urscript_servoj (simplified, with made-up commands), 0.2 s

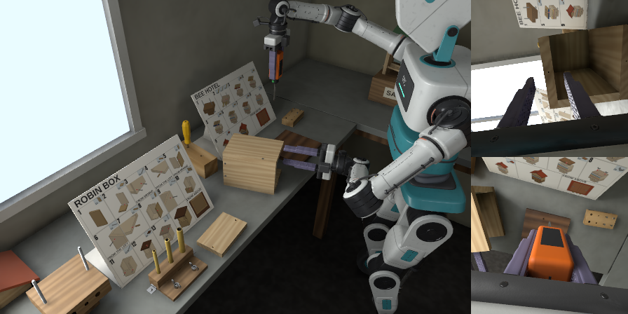R joints 109 27 -93 58 -79 104 54, 576 -225 329, -1 0 -100, -37 -93 0, 42. L joints 55 30 -113 115 134 92 19, 497 66 147, 99 -13 0, 0 0 -100, 50. Torso joints 399. Base. Camera 478 1185 985, 15 -78 -61, -98 -18 -1
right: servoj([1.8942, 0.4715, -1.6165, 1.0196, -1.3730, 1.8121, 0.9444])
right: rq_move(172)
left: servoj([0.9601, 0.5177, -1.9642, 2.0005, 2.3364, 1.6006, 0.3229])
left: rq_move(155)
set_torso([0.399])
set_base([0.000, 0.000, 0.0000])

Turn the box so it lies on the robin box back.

right: servoj([1.8954, 0.4707, -1.6159, 1.0179, -1.3727, 1.8134, 0.9440])
right: rq_move(191)
left: servoj([0.9614, 0.5187, -1.9617, 1.9956, 2.3380, 1.5949, 0.3254])
set_base([0.000, 0.000, 0.0002])
